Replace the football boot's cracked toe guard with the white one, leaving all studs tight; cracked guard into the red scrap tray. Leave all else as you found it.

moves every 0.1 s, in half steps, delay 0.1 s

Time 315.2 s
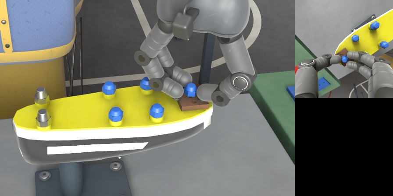C538 R520597381500600500411500545012t500482659i515517660m485517660e417463397

Rt500503500i500495500m500495500
Rt500498500i500495500m500495500
Ri500495500m500495500
Ri500500501m500495500
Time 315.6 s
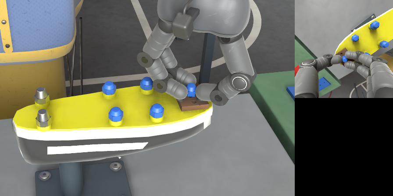C538 R520597381500600500411500546007t500482659i515511660m485511660e417463397

R500498500500498500500t500502499i500500499m500499499
R502498501500496500500t500504498i500499498m500499498
R502498501500496500500t500506497i500497498m500498497
Rt500504498m500497498
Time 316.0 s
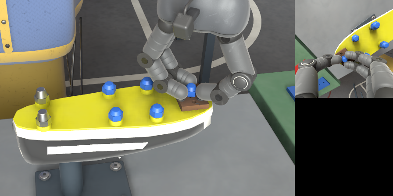C538 R521597381500600500410500544005t500484658i515511659m485511660e417463397

R499498502500498500500t500500501i500499500m500499500
Rt500497501i500501501m500501501
Rt500496501i500503501m500502501
Rt500495500i500504500m500504500
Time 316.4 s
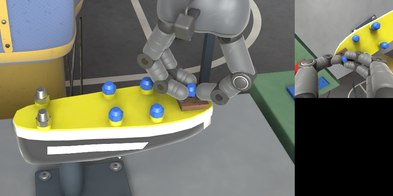C538 R520597381500600500410500543007t500482659i515512660m485512660e417463397

Rt500495500i500505500m500505500
Ri500507500m500510500
Rt500499500i500506500m500508500
Rm500504500
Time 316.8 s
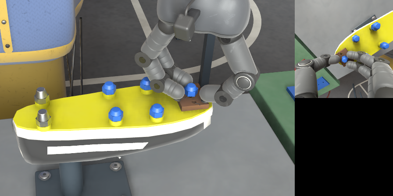C538 R520597381500600500410500543018t500478659i515518660m485519660e417463397

hold
hold
R500496503500502500500
R500496503500506500500t500506500i500496500m500495500
Ri500495500
